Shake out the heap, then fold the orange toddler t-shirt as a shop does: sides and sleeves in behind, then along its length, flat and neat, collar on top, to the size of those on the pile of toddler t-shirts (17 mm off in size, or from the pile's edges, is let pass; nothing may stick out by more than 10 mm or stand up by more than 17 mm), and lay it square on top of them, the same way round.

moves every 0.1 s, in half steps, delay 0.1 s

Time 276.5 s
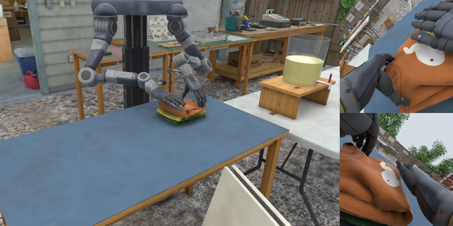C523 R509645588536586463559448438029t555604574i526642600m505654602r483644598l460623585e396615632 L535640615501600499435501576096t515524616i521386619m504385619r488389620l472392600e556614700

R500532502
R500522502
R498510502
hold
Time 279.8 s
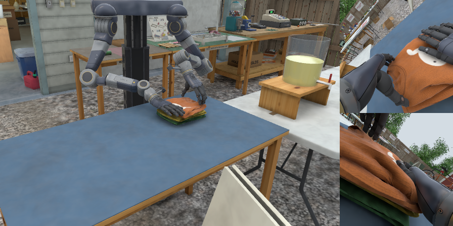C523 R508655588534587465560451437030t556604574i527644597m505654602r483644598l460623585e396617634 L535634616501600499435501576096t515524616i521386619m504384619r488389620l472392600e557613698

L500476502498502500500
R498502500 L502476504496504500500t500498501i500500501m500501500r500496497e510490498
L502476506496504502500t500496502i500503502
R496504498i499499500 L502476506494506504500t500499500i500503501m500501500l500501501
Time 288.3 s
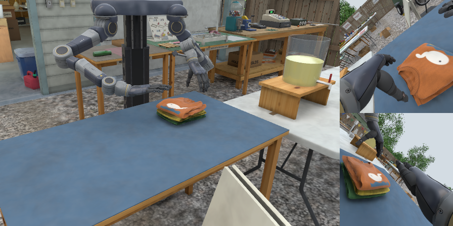C523 R489627580567574494574433498035t569592582i526636605m505648607r483637604l460621587e371583615 L538620620496599488444507583096t515516621i521392622m504390624r488390620l472393600e560611708

Rt471412544i498475517m502461518r507403477l516422497
Rt441418527i499483510r506429449l516432467
Rt448448509i499487506m501481504l519467457
Rt471475498m500493501l507495474
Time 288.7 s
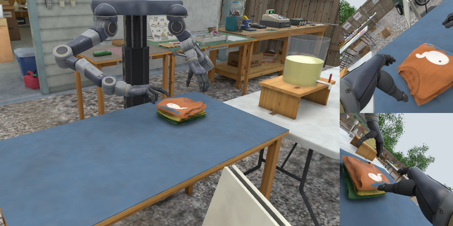C523 R489627580567574494574433498096t526496626i524610622m507609625r490540571l478540569e371583615 L538620620496599488444507583096t515516621i521392622m504390624r488390620l472393600e560611708

Rt489491497l501499493
Rt496499499i500497501m500497500r500500498l501500497
R502500502498496498500l501500499
R506502502498494496500t499506502i500494501m500495500
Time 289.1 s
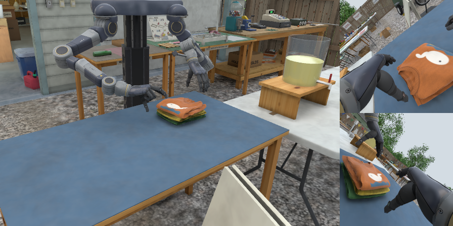C523 R489627580567574494574433498096t516488623i524605624m506605625r490540566l479539560e371583615 L538620620496599488444507583096t515516621i521392622m504390624r488390620l472393600e560611708

R510504502500490496500m500495500
R510504502500488494500t500506501i500493501m500495500
R510506502500488494500i500495500m500495500
R512506504500488494500t500508499i500495500m500490500
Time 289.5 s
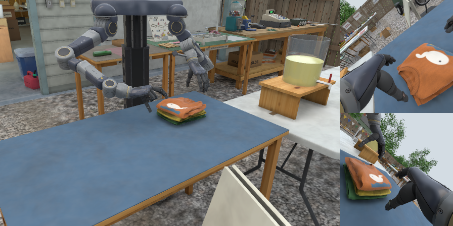C523 R491628580570571499571430504088t515495625i524598626m506600625r490540566l479539560e375585614 L538620620496599488444507583096t515516621i521392622m504390624r488390620l472393600e560611708

R514506504500488494500t500508500i500496500m500495500
R512508504500488494500t500508500i500491500m500492500
R512508504498486494500i500496500
R512508504498488494500t500504500i500492500m500490500
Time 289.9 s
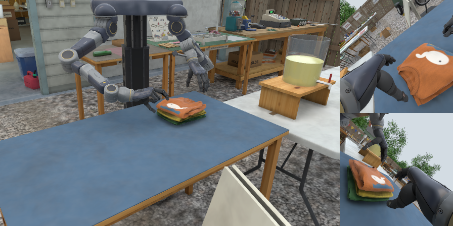C523 R494630581573568507567427512069t515505625i524588626m506589625r490540566l479539560e381588611 L538620620496599488444507583096t515516621i521392622m504390624r488390620l472393600e560611708

R512508506500490494500i500496500m500495500
R512508506502490494500t500508500i500496500m500495500
R514510506502492496500t500503500i500496500m500495500
R514512506502492496500t500508500i500496500m500495500
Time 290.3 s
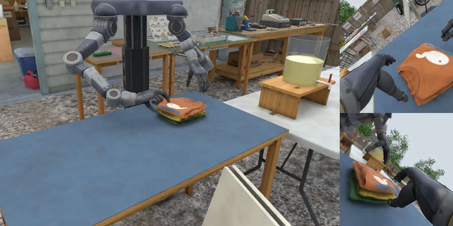C523 R497632582575565512563424516059t515510625i524584626m506583625r490540566l479539560e387590610 L538620620496599488444507583096t515516621i521392622m504390624r488390620l472393600e560611708

R512512506500492496500t500503500i500495500m500495500
R512510506500492496500t500508500i500495500m500495500
R514508508500490496500t500503500i500495500m500495500
R514510508500492496500t500504500i500495500m500495500
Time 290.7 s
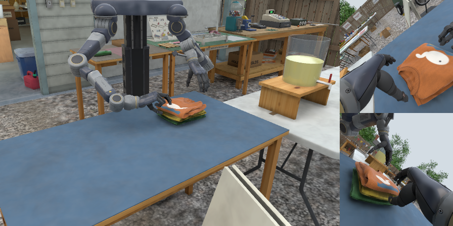C523 R500634583576562518559422519046t515516625i524578626m506577625r490540566l479539560e393592609 L538620620496599488444507583096t515516621i521392622m504390624r488390620l472393600e560611708

R514508506t500504500i500495500m500495500
R512506506i500494500m500496500
R508502504500500500500t500505500
R504502504t500506499i500497499m500497499l500500499
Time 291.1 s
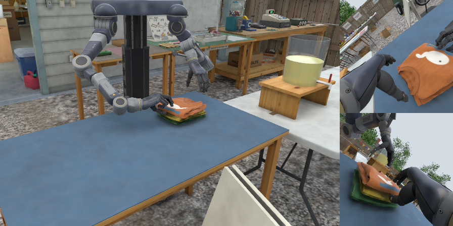C523 R503636585576561520558421521035t515521625i524571626m506571625r490540566l479539560e396593608 L538620621496599488444507583096t515516621i521392622m504390624r488390620l472393600e560611708

Rt501514497i499493498m500493498r500501498l500500498
Rt500501500i500501500m500501500r500500501l500500499
R500498502i500502501m500502501r500500501
Rl500500501
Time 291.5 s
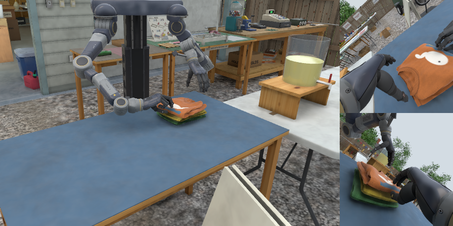C523 R503636585576561520558421521025t516528624i523568625m506568625r490540565l478539559e397593608 L538620620496599488444507583096t515516621i521392622m504390624r488390620l472393600e560611708

Ri501500500
R500500502500500502500i500499500
R502502502498500504500t500499500i500498500m500499500
R502502502498500506500
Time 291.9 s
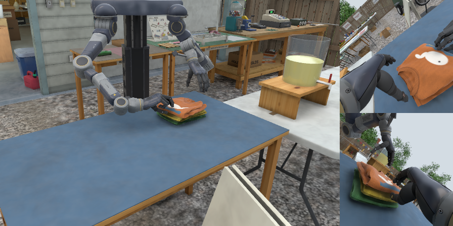C523 R504636585576562520559422521030t515525624i524570625m506570625r490540566l478539560e396593608 L538620621496599488444507583096t515516621i521392622m504390624r488390620l472393600e560611708

R502504504498500506500t500501500
R504504504498500506500t500505499i500497499m500497499r500500499l501500499
Rt501511498i499494499m500494498r500500497l501501498
R502504504498500504500t502520494i499490497m500490496l501500497
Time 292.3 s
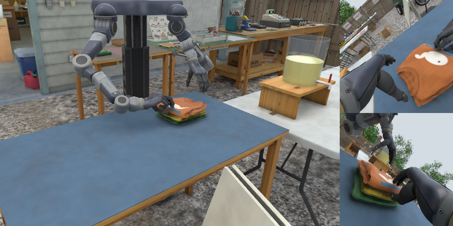C523 R504637585573566519562425522024t515529624i524567625m506568625r490540566l479539559e396591607 L538620620496599488444507583096t515516621i521392622m504390624r488390620l472393600e560611708

R502504504498500504500i499491498m500491497r500500497l501500497
R502500502498500504500t502521491i499488496m499489496r500500497l501500498
R502500502498500504500r500500497l501501498
R500502502500500502500t502513494i499491497m500493498r500500497l500500498
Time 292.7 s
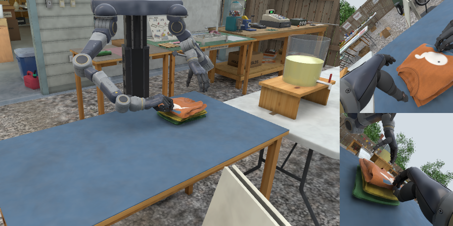C523 R505638585571569518565427523000t516547618i523559623m505555620r490540562l479539555e396590607 L538620621496599488444507583096t515516621i521392622m504390624r488390620l472393600e560611708

R498502502502500498500t502512495i498489497m500495499r500500497l500500498
R496502502502500496500t502512495l500500498
R498502502500500496500t502513495i498487496m500495499r500501497l500501498
Rt503514493i498486495m500495498
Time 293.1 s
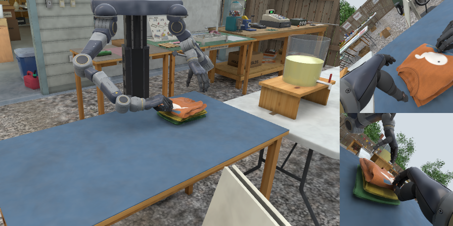C523 R504639585572567519563426523000t516548619i523559624m506552621r490540559l479540553e397591607 L538620620496599488444507583096t515516621i521392622m504390624r488390620l472393600e560611708

Rt503514494m500495498l500501499
Rt502513494i498486495r500501499l500501499
Rt502510496i498488496m500496499
Rt502513494i498485495m499494498r500501499l500501499
Rt502516492i497484494m499493497r499501499
Rt502517492
Ri497484494m500494497r500501499
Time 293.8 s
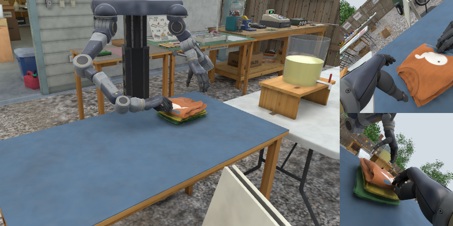C523 R504639585572567519563426523000t516549620i524558626m505550622r490543556l478542551e397592607 L538620620496599488444507583096t515516621i521392622m504390624r488390620l472393600e560611708

Rt503517491m500494497
Rt503517491i497483494r500501500
Rt502518491m500493497
hold
R496498500500498498500i497483493
R496496500502498496500t503519490i497482493m500492496
R496496498502498492500
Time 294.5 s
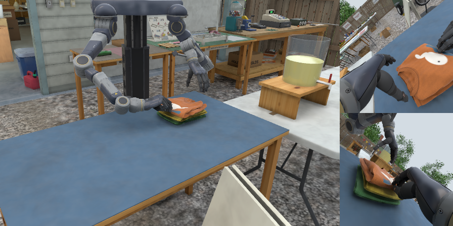C523 R504639585573566520562425523000t517549621i525558626m506549622r490543556l478542551e397592607 L538620620496599488444507583096t515516621i521392622m504390624r488390620l472393600e560611708

R494496498502498490500m499492496
R492494498504498490500t501520490i495482493
R492492496504498492500
R494494496502498492500
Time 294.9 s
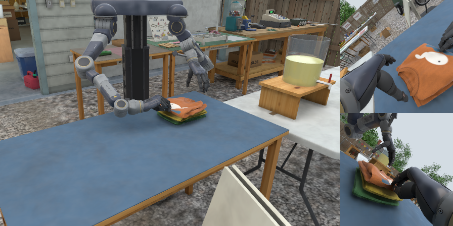C523 R503638584577560522556420521000t517549621i525558626m506548622r490543556l478542551e399594608 L538620621496599488444507583096t515516621i521392622m504390624r488390620l472393600e560611708

R494494498502498492500t502521489i495481492
R496496498502498494500
R496498498502498496500
hold
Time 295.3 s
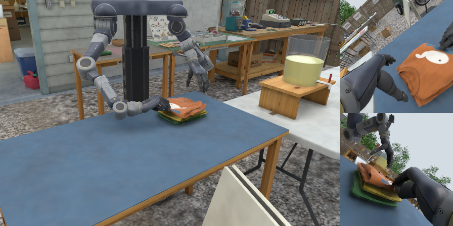C523 R502637583579556525552417521000t516549621i522558626m506548622r490543556l478542551e401595608 L538620620496599488444507583096t515516621i521392622m504390624r488390620l472393600e560611708

hold
hold
R498496500
R496496498
R494498498
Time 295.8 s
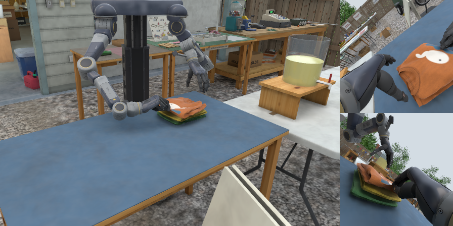C523 R502637583579556525552417521000t516549621i522558626m506548622r490543556l478542551e401595608 L538620621496599488444507583096t515516621i521392622m504390624r488390620l472393600e560611708

R492498498
R492498496
R494498496
R496498498
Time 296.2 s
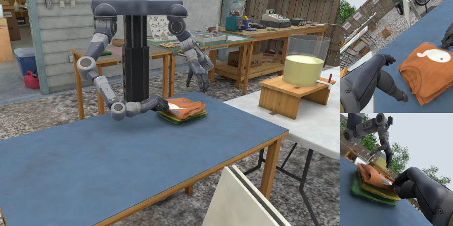C523 R501636582579556525552417521000t516549621i522558626m506548622r490543556l478542551e401594608 L538620620496599488444507583096t515516621i521392622m504390624r488390620l472393600e560611708

R494498498
R494496496
R494496496
R496498500
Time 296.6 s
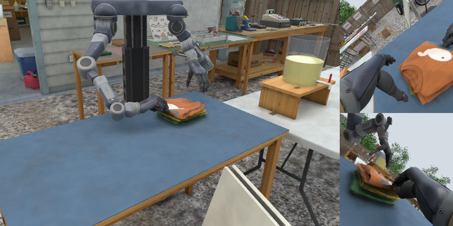C523 R500636581579556525552417521000t516549621i522558626m506548622r490543556l478542551e401594608 L538620620496599488444507583096t515516621i521392622m504390624r488390620l472393600e560611708

hold
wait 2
R496498504500502500500
R494498504500504500500
R492498504
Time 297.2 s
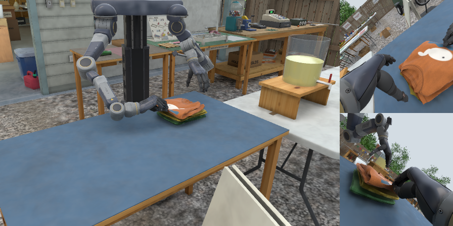C523 R499636581580556524552417520000t516549621i522558626m506548622r490543556l478542551e400594609 L538620620496599488444507583096t515516621i521392622m504390624r488390620l472393600e560611708

R492498504500502500500
R492500504500504500500
R494500504
R496498504500502500500
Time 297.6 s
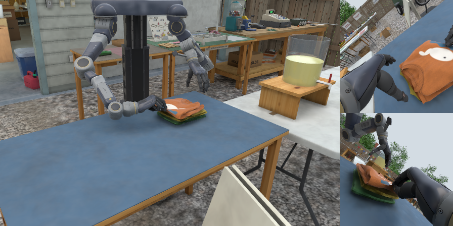C523 R498636581580556522552417519000t516549621i522558626m506548622r490543556l478542551e397595610 L538620620496599488444507583096t515516621i521392622m504390624r488390620l472393600e560611708

R496498502500504500500
R494500502
R496502502498502500500
R496504502
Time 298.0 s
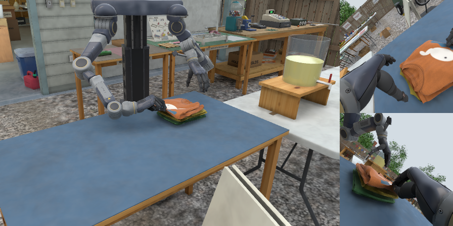C523 R497636581581556520553417518000t516549621i522558626m506548622r490543556l478542551e395595610 L538620621496599488444507583096t515516621i521392622m504390624r488390620l472393600e560611708

R496506500500502500500
R498508500
R498508502500502500500
R498504502
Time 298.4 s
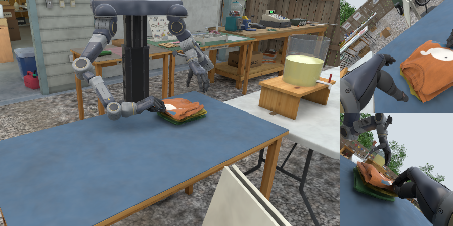C523 R497638581581556519553417517000t516549621i522558626m506548622r490543556l478542551e395596611 L538620620496599488444507583096t515516621i521392622m504390624r488390620l472393600e560611708

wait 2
Rt502520489i498481492
Rt501513494i499485494m499496498r500499502l500499501
Rt500499500i500493497m500503501r500499504l501499503
Rt498488503i500499499m500508503r500497507l501498507
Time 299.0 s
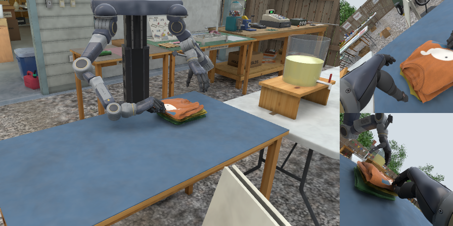C523 R497639581581556519553417517000t517549621i524558626m506549623r490542558l478541552e395596611 L538620620496599488444507583096t515516621i521392622m504390624r488390620l472393600e560611708

Rt498486503m501508503r500498508l501499505
Rt498486503r500499505l500499502
Rt499491501i500503500m500506501r500500502l500500502
R498498500t500496500m500504500r500500501
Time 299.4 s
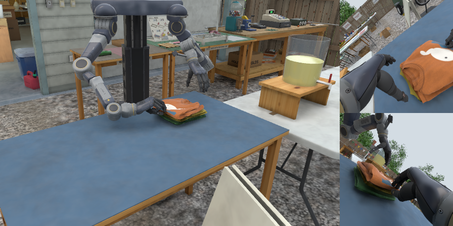C523 R497639581581556519553417517008t515534624i523558625m506557625r490540565l478540557e395596611 L538620620496599488444507583096t515516621i521392622m504390624r488390620l472393600e560611708

Rt500499500r500500501
Rl500500501
Rt500498500i500503500m500503500
R498496502i500503500m500503500
Rl501499501
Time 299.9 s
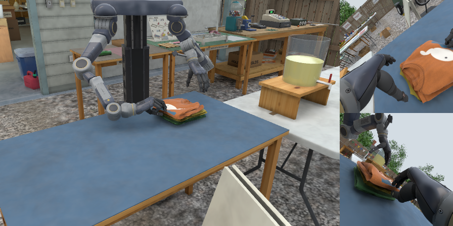C523 R496638581581556519553417517015t515532624i524562625m506562625r490540566l478540559e395596611 L538620620496599488444507583096t515516621i521392622m504390624r488390620l472393600e560611708

hold
Rt500496500i500504500m500504500
hold
hold
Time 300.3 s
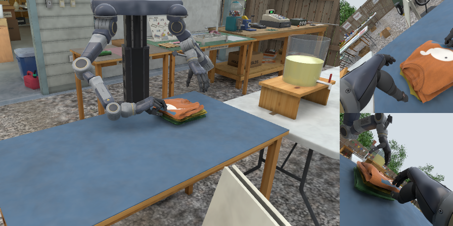C523 R496638581581556519553417517024t515527624i524566625m506566625r490540566l479539560e395596611 L538620620496599488444507583096t515516621i521392622m504390624r488390620l472393600e560611708

hold
R498498500
R492498498
R486496496t500498500i500502500m500502500
R478496491
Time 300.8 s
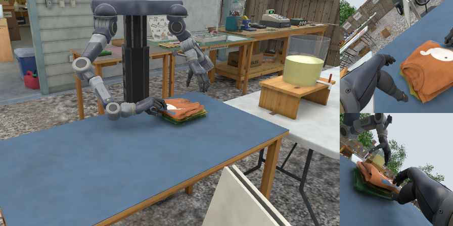C523 R495638580581556519553417517024t514527624i524567625m506567625r490540566l479539560e395596611 L538620620496599488444507583096t515516621i521392622m504390624r488390620l472393600e560611708

R472494489t501496500i500503500m500503500
R472490491500504504500i500503500m500503500
R476488495498510510500t500496500i500504500m500504500
R478484497498512514500t500497500
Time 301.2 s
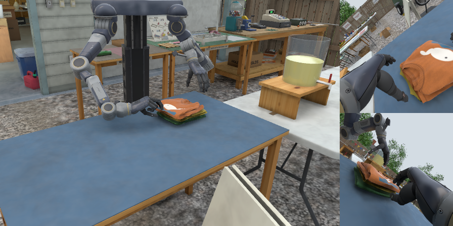C523 R490637578580558517556418516032t515523624i524570625m506570625r490540566l479539560e389594612 L538620620496599488444507583096t515516621i521392622m504390624r488390620l472393600e560611708

R478480499498514516500t500496500i500503500m500503500
R480474501498516516500i500502500m500502500
R482472504498516516500t500496500i500503500m500503500
R484470504498514514500
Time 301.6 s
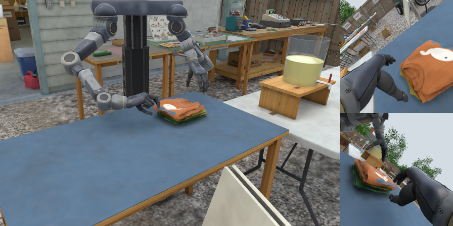C523 R485633577574567507566426510039t515520624i524574625m506574625r490540566l479539560e377588615 L538620620496599488444507583096t515516621i521392622m504390624r488390620l472393600e560611708

R486472506498512512500i500503500m500503500
R490476506500508510500
R494484506500506506500i500501500m500501500
R498492504
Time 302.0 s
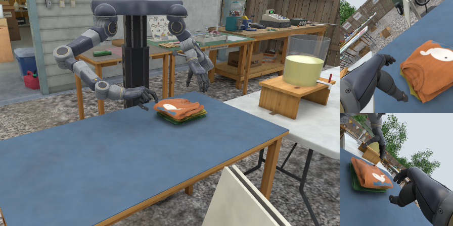C523 R482627577568574501573432506045t515517624i524577625m507577625r490540566l479539560e370582616 L538620621496599488444507583096t515516621i521392622m504390624r488390620l472393600e560611708

hold
hold
R500498502 L492502492502498500500t500497501i500498499m500502500r500501500l500501501
L482506484504494500500t500491503i500501501m500503501r500504501l500503502e505494456
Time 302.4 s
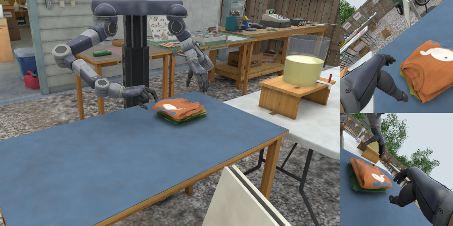C523 R482627577568574500574433505045t515517624i524577625m507577625r490540566l479539560e370582616 L538620620496599489444507583096t515516621i521392622m504390624r488390620l472393600e560611706

R500498502500500502500 L473512473506490498500t500496502i500502502m500504501
L467516467508486496500t500497501i500503502m500505501r499504501l500504502
L465522469510486496500i500505502r499503501
L471528473510486498500t500494502i500506502r500504500l500503502
